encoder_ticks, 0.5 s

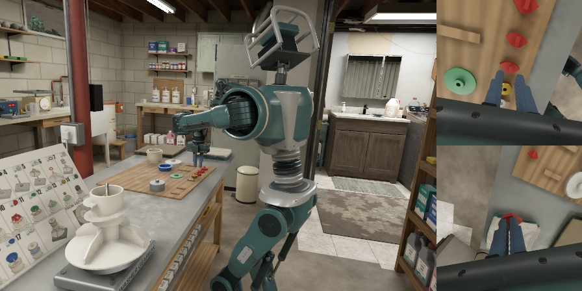R joints 93 48 -79 78 -91 103 -114, 536 -319 283, 1 -1 -100, 59 81 0, 5. L joints 76 -4 -94 61 -101 81 -5, 484 -73 68, -1 0 -100, -94 -33 0, 20. Torso joints 430. Base. Camera -439 1014 507, 58 -79 -22, -80 -60 5
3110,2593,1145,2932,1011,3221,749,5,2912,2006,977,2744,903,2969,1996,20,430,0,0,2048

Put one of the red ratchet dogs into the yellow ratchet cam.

3110,2594,1145,2933,1012,3221,750,0,2877,1992,958,2707,885,2934,1984,20,430,0,0,2048
